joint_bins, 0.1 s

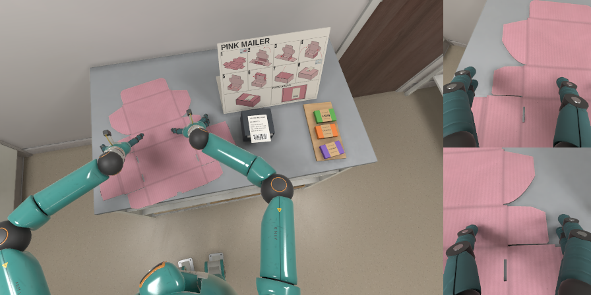R joints 79 38 -74 70 -126 51 -41, 689 -111 882, 60 13 -79, 20 -98 -1, 126, tips 0 -75 146, 12 74 147, -12 74 147. L joints 87 47 -82 88 -128 67 -7, 638 157 927, 59 10 -80, 20 -98 3, 126, tips 0 75 145, 12 -74 147, -12 -74 147. Torso joints 481. Base. Camera 253 -154 1852, 30 -7 -95, -18 -98 1

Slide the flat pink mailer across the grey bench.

128 128 128 128 128 128 128 255 128 128 128 128 128 128 128 128 128 125 127 127 127 124 124 130 255 128 128 128 128 128 128 128 128 128 128 128 128 128
